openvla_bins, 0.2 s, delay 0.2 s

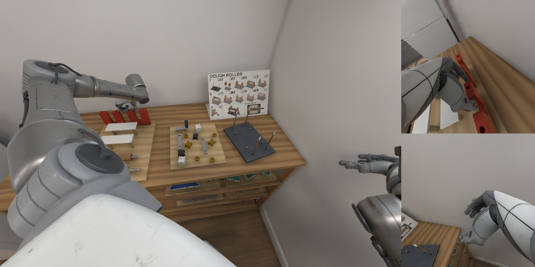R 466 84 442, -11 -4 99, 99 -11 11, 50, tips 13 18 134, 25 84 135, 6 84 136, -11 84 132. L -433 -140 894, -2 54 84, 100 -7 7, 34, tips 13 -16 134, 16 -86 136, 7 -47 80, -11 -44 71. Base. Head 36 47. Camera 690, 0 -68 -73

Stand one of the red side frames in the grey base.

128 128 128 128 128 128 122 128 128 128 128 128 128 128 128 128 128 128 128 128 128 128 128 128 128 67 128 127 128 128 130 128 128 128 128 128 128 128 128 128 128 128 128
